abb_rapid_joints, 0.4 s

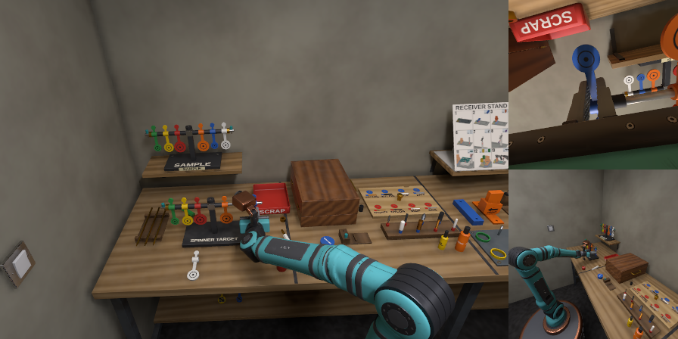R joints -9 -12 130 -114 44 126, 676 -44 130, 86 -50 -9, 50 87 -1, 11. Base. Camera -215 454 939, 74 -42 -52, -51 -86 -4
MoveAbsJ [-9.1,-11.9,130.1,-114.2,43.7,125.6], vmax, fine, tool0;
g_MoveTo 11.5;
Set_base [0.0,0.0,0.0];

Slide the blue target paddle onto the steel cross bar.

MoveAbsJ [-14.6,-8.3,126.8,-110.6,48.3,123.9], vmax, fine, tool0;
g_MoveTo 0.0;
Set_base [0.0,0.1,0.0];
